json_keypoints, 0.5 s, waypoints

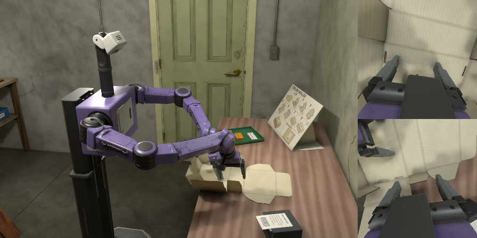R 658 -128 920, 16 25 -96, 99 -6 15, 94. L 597 26 838, 32 -1 -95, -2 -100 0, 94. Base. Camera 720 -1456 1736, -20 90 -38, 98 21 -3
{"right": {"points": [639.6, -157.5, 1034.9, 602.2, -124.3, 912.0, 714.3, -131.1, 928.5]}, "left": {"points": [558.2, 27.0, 952.1, 595.9, -30.4, 838.5, 597.6, 83.2, 838.4]}, "base": [0.0, 0.0, 0.000]}

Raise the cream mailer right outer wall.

{"right": {"points": [644.3, -157.8, 998.1, 598.6, -127.6, 877.2, 711.6, -130.4, 887.1]}, "left": {"points": [558.9, 28.9, 936.5, 594.1, -29.4, 822.4, 597.7, 84.6, 822.3]}}
